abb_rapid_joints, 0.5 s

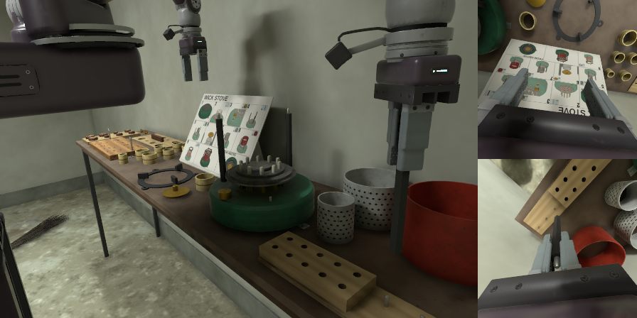R joints 42 23 46 79 -1 31 -5, 353 -453 231, -1 0 -100, 59 80 -1, 15. L joints 15 41 -8 105 0 43 -15, 478 295 338, 0 0 -100, 0 100 0, 94. Torso joints 878. Base. Camera -36 -625 352, 57 77 -28, 80 -60 -6
T_ROB_R: MoveAbsJ [42.0,23.3,46.2,79.5,-0.6,31.0,-5.0], vmax, fine, tool0;
T_ROB_R: g_MoveTo 15.2;
T_ROB_L: MoveAbsJ [14.5,40.9,-8.5,104.6,0.4,42.7,-14.8], vmax, fine, tool0;
T_ROB_L: g_MoveTo 94.0;
Set_torso [877.7];
Set_base [0.0,0.0,0.0];

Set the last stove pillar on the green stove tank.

T_ROB_R: MoveAbsJ [25.5,10.8,54.2,89.1,0.3,26.1,-20.5], vmax, fine, tool0;
T_ROB_R: g_MoveTo 0.3;
T_ROB_L: MoveAbsJ [14.5,40.9,-8.7,104.8,0.4,42.6,-14.8], vmax, fine, tool0;
Set_base [-0.1,0.0,0.0];
